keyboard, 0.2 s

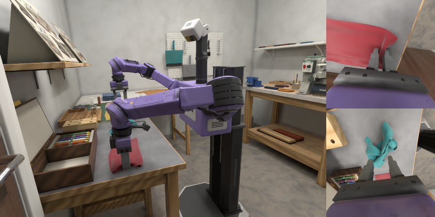R -252 214 991, 0 100 0, 95 0 30, 42. L -157 362 589, -2 100 5, 24 6 -97, 16. Base. Camera 376, -1 26 97, 100 5 0

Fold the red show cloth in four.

L> a1 w4 i1 x7
